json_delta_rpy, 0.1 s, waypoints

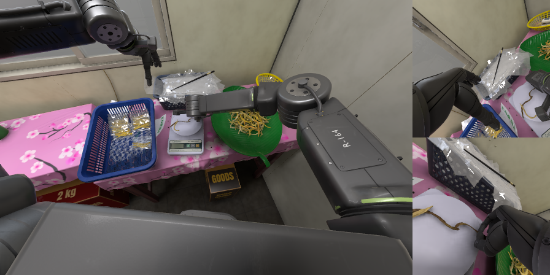R 559 82 49, 0 -1 -100, 100 -2 0, 0, tips 14 32 91, 16 43 92, 5 37 58, -8 34 51, -18 34 47. L 528 213 296, 0 0 -100, -100 0 0, 81, tips 13 10 103, 18 -89 104, 3 -90 105, -11 -90 102, -24 -88 86. Camera 123 8 572, 54 5 -84, 9 -100 0

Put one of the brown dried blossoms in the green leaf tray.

{"right": {"position": {"x": 0.0, "y": 0.0, "z": 14.0}, "grip": 0.01, "thumb": {"thumb_x": 0.1, "thumb_y": 2.7, "thumb_z": -1.1}, "index": {"index_x": 0.4, "index_y": -2.2, "index_z": -1.0}, "middle": {"middle_x": -0.1, "middle_y": 0.0, "middle_z": -0.1}, "ring": {"ring_x": -0.1, "ring_y": 0.1, "ring_z": -0.3}, "little": {"little_x": 0.3, "little_y": 0.0, "little_z": 0.0}}, "left": {"position": {"x": 0.1, "y": -0.1, "z": 0.0}, "rotation": {"roll": 0.1, "pitch": -0.1, "yaw": 0.0}}}
